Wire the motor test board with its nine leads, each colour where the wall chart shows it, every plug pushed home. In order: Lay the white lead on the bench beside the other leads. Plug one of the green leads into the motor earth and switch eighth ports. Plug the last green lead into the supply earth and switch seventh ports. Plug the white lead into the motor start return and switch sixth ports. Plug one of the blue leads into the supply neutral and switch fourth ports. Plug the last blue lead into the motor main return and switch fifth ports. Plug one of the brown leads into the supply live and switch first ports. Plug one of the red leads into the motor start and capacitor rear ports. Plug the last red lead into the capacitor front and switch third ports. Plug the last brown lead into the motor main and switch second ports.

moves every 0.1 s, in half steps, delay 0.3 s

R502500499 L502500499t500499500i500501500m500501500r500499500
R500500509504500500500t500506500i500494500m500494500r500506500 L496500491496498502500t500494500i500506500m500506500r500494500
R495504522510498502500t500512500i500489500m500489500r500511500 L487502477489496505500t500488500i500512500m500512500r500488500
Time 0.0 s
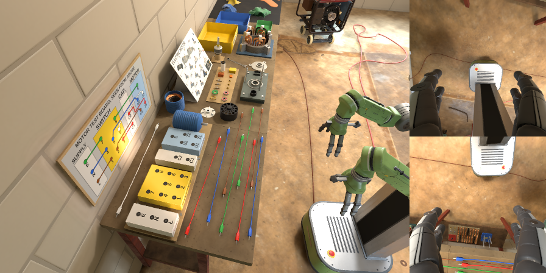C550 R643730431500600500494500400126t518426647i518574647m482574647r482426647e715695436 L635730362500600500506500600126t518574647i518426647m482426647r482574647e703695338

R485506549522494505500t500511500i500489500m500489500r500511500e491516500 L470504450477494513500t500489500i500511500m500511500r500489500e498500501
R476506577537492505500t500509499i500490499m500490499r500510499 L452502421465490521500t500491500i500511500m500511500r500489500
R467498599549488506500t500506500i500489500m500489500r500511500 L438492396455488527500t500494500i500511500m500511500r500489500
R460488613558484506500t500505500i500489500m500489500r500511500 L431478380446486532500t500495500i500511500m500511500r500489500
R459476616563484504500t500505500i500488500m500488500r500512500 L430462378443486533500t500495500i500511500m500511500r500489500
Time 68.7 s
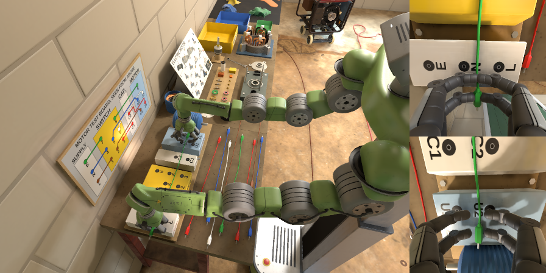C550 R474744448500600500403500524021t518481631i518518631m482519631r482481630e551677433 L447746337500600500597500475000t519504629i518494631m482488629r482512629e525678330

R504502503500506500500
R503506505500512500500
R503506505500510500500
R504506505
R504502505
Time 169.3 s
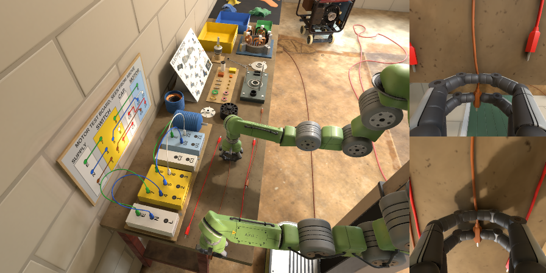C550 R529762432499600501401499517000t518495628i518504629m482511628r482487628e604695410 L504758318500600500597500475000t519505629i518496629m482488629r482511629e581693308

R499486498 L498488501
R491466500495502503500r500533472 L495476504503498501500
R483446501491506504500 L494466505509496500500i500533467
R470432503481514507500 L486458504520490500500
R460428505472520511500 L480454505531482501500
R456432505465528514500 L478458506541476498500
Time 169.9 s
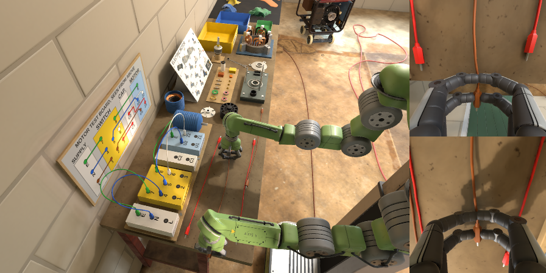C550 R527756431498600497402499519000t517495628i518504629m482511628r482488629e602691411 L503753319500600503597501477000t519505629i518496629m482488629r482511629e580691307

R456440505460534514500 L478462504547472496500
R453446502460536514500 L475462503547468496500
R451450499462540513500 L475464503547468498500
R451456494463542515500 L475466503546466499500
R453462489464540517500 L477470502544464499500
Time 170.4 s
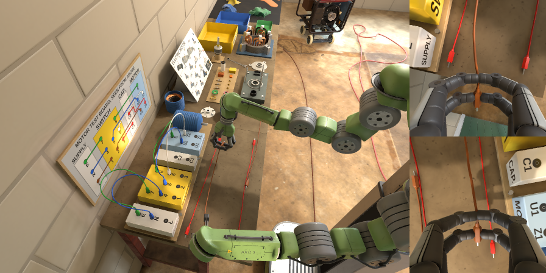C550 R514739432481593468411498545000t517495628i518504629m482511628r482488629e596681420 L496742322497592539600503501000t519505629i518496629m482488629r482511629e576685300

R459470484465540521500 L478472501544464504500t499478480
R463478478469540523500 L478476499544466508500
R467482471471538527500 L478478501541468512500
R471484465472532531500 L478478501538468515500
R472490460476526533500 L477480502535472519500
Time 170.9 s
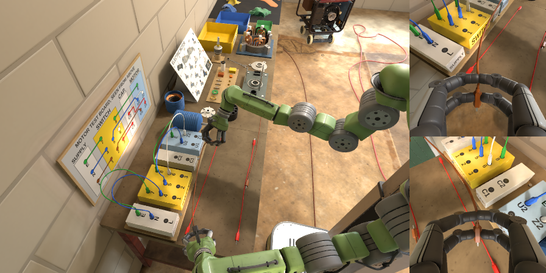C550 R500729428452574453434505575000t517495628i518504629m482511628r482488629e599682422 L488733324478568570594497534000t518505629i518496629m482488629r482511629e579687294

R474494453479520536500 L474480506534476522500
R471496443480514538500 L471482509532478522500
R472498436482510537500t501521482 L467482511529480524500
R472500429484506536500 L461486516527484525500
R472502425486500535500 L456492523526486523500
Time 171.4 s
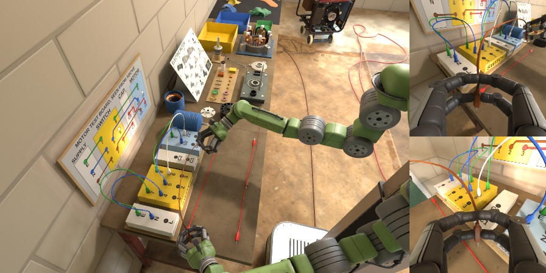C550 R490725416423543454451506587000t517495628i518504629m482511628r482488629e609694414 L480727325450537578583496555000t518505629i518496629m482488629r482511629e586695293

R472506425488498532500 L453500533521488521500
R470506426489498529500m500467472 L453512542517492518500
R469508424491496524500 L455518550513494514500
R464508418492494521500 L456520553510494511500
R455510413494496516500 L461518549505496506500
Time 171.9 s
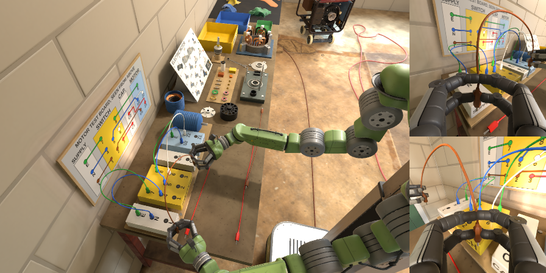C550 R481725396414512451451502587000t518495628i518504629m482511628r482488629e609705407 L467726332436508577577499564000t518505629i518496629m482488629r482511629e581701296

R450512411497498508500 L467514542502500504500
R449514418500498504500 L480508529501500502500
R452514434 L493504514
R466508461 L501500506
R483502483
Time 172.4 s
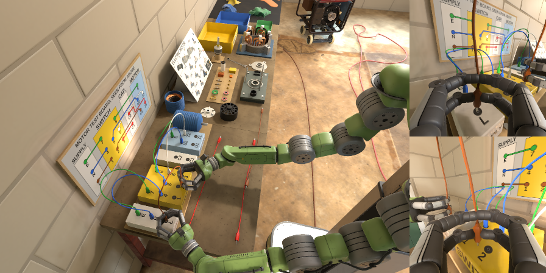C550 R467729373414500448448500586000t518495629i518504629m482511628r482488629e596707401 L456730344434500575575500566000t518505629i518496629m482488629r482511629e570702300

R497500495
R502498499
hold
Rr500533471
Lr500466470
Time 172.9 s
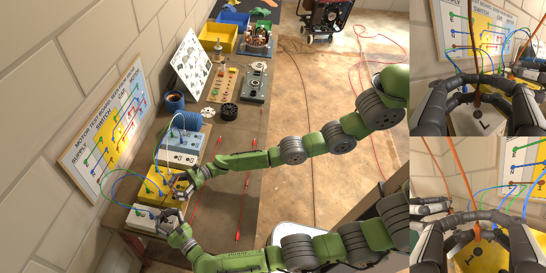C550 R462730367414500448448500586000t518495629i518504629m482511628r482488629e589704399 L456730344434500575575500566000t518506629i518496629m482488629r482512629e570702300

hold
R505498502 L504500500
R506500504
R505506502 L505504502497500499500
R504510500 L504510503
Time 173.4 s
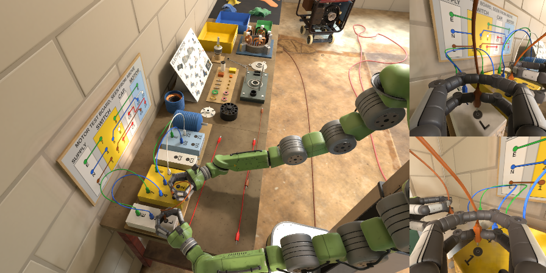C550 R462730367415500448448500585000t518495629i518504629m482511629r482488629e589704399 L456731344434500575575500566000t518506629i518496629m482488629r482512629e570702300

R504514500 L503512501497500499500
R503514501 L503512501
R503514501 L503510501
R503510501 L502512499
R503508501 L502508499
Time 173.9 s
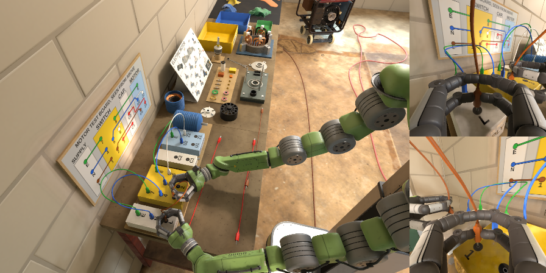C550 R462734367415500448448500585000t518495629i518504629m482511629r482488629e588704399 L456733344434502575575500566000t518506629i518496629m482488629r482512629e569702300

R503506501 L504508498
hold
hold
hold
hold
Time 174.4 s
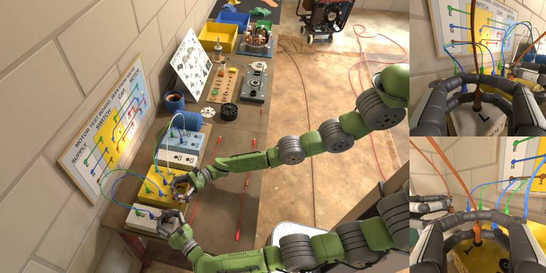C550 R462736367415500448448500585000t518495629i518504629m482511629r482488629e586704399 L456735344434502575575500566000t518506629i518496629m482488629r482512629e569702300

L502502499
R504504500 L504506498
R505510502 L505512497
R507516501e491490500 L505518497
R507524501501500497500m500467471 L506526499
R507530501t501522481 L508532498
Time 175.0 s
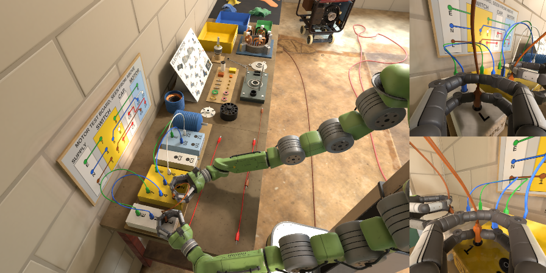C550 R462736367415499448448500585000t518495629i518504629m482511629r482488629e586704399 L456735344434502575575500566000t518506629i518496629m482488629r482512629e568703300

R510534502 L508534498
R510536502 L510538498m500533470
R510538502i500467466m500466469r500533469 L510542498
R510540502 L510544498r500466469
hold
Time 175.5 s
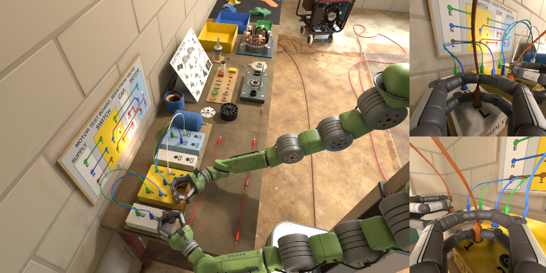C550 R463737367415498448448499585000t519494629i518504630m482512629r482488630e583701399 L457737344434500575575502566000t518506629i518496629m482488630r482511630e566702300

Lm500534469
hold
hold
hold
R507528501 L506528499i500533467m500533469
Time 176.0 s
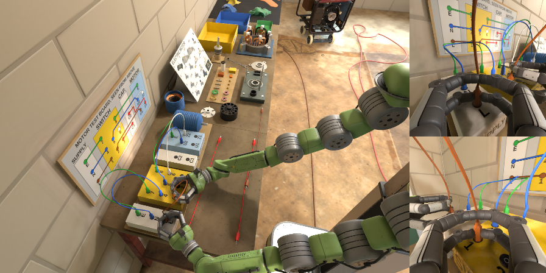C550 R463737367415498448448499585000t519494629i518504630m482512630r482488630e582700399 L457737344434500575575502566000t518506629i518496629m482488630r482511630e566702300

R505514502t500516486i500474476m500472478r500528477 L504516498t501483486i500526477m500528477r500472477
R504506500t500502496i500493492m500489492r500512492 L502508499t501498496i500507493m500512492r500489492
R504500500t500489501i500511500m500504500r500496500 L502502499t500511501i500489500m500496500r500504500
Rt500488502i500515501m500507501r500493501 L504500500t500513502i500485501m500493501r500507501
R505498502t500488502i500515502m500508502r500492501 Lt500511502i500485502m500491501r500508501
R511492506t500495501i500508501r500495501 L507494497t500504501i500492501m500494501
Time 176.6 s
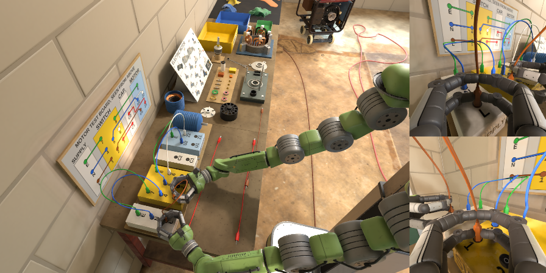C550 R463737367415500448448500585000t519493629i518505629m482512629r482488630e585703399 L457737344434502575575500566000t519509629i518494630m482489630r482512630e568703300

R520490510t500499500i500502500m500502500r500499500 L514492491i500498500m500498500r500502500
R533488520500498500500t500502500i500499500 L520490486498502501500i500501500r500499500
R542484529502496499500 L526490484493504499500m500501500r500499500
R544484533507490497500 L527490483488508499500
R541484536512486492500e512500512 L528490485481512498500e511484490
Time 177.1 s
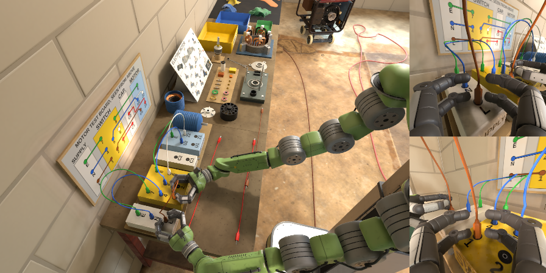C550 R465737369415501448448500585023t519480631i518520631m482519631r482481631e591706400 L458737343434503575575500566023t518519631i518480631m482481631r482520631e571704299

R540486539516480488500 L530488488474516497500
R539486541522476485500 L532486492468518497500
R540488543526474484500 L537488498465522496500
R539486546528472485500 L538484502463522495500
R541488549530472484500 L541486507460524494500
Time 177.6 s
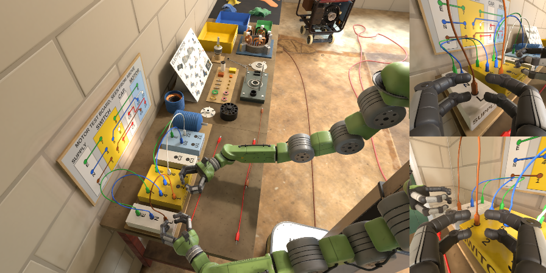C550 R476734378422513438437495578021t519482631i518519631m482519630r482481631e599705406 L465735338442517580582509557022t518519631i518481631m482481630r482519631e576700297

R542490551532474483500e486480518 L543488515460526494500e500464509
R541492556535474481500 L543492522458526495500
R543494559540472481500 L546496527455528494500
R545498563544474480500 L547502531453528493500
R546502565545478479500 L547508533451530494500
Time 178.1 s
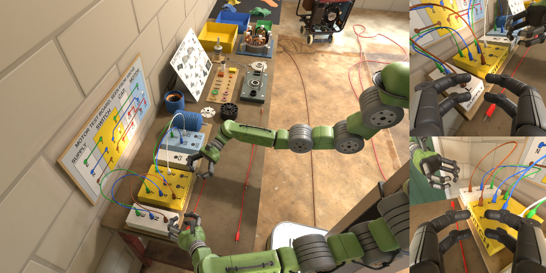C550 R488732391442542430420487558021t519482631i518519631m482519630r482481631e597699413 L476732340461548578592523532022t518519631i518481631m482481630r482519631e578693298

R546508565547480478500 L544518533451530494500
R546516565549482477500 L543526531451530494500
R543524564549488477500 L539534528450530492500
R541532560549492477500 L535540523448530493500
R538542557550496475500 L533546518451530494500
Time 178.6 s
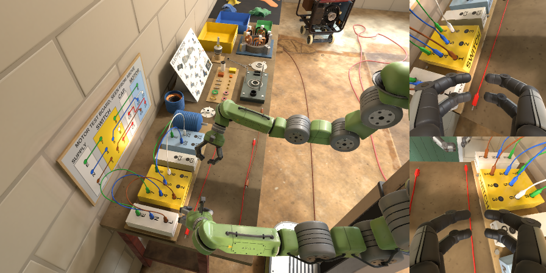C550 R500735409467578446407486535021t519482631i518519631m482519630r482481631e593690417 L489737348482581556597525495022t518519631i518481631m482481630r482519631e577687307

R534552550547500474500 L528548513454528495500
R528556536541504474500 L521546508458524495500
R519554522534504478500e476494482 L515538504463520495500e480512538
R511540508524502485500 L509526500475514498500e486514526
R506522499514502491500 L506514499487508500500e493506514
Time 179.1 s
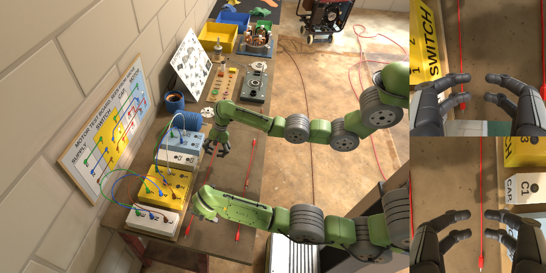C550 R512748428492599488404496528021t519482631i518519631m482519630r482481631e591690414 L498751352498599513591507458022t518519631i518481631m482481630r482519631e573685319

R503506496e491500495 Le494502505
Re493492499
hold
hold
hold
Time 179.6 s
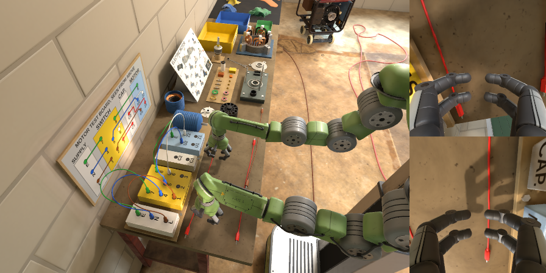C550 R513754430500600500405500530021t519482631i518519631m482519630r482481631e589689411 L499755351500600500587500451022t518519631i518481631m482481630r482519631e571687322

R502500499
hold
R504500498
R502500499
hold
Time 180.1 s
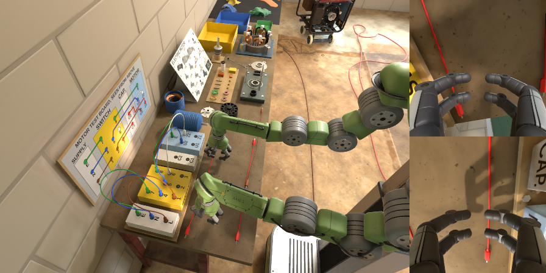C550 R513755429500600500404500530021t519482631i518519631m482519630r482481631e589689411 L499755351500600500587500451022t518519631i518481631m482481630r482519631e571687322

hold
B500499500
B501491500
B504477499
B506463499
B508456499
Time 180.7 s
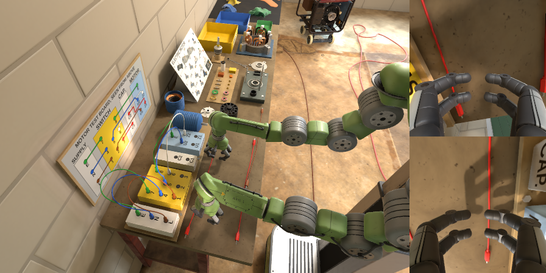C550 R513755430500600500404500530021t519482631i518519631m482519630r482481631e589689413 L499755352500600500587500451022t518519631i518481631m482481630r482519631e572687324

B508457499
B506465499
B504479499
hold
hold
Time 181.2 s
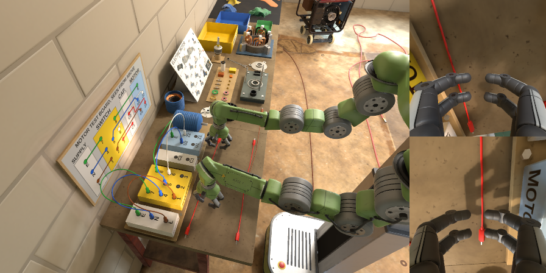C550 R515755453500600499405500530021t519482631i518519631m482519630r482481631e591689434 L501755375500600499587500451022t518519631i518481631m482481630r482519631e573687345

hold
hold
hold
hold
hold
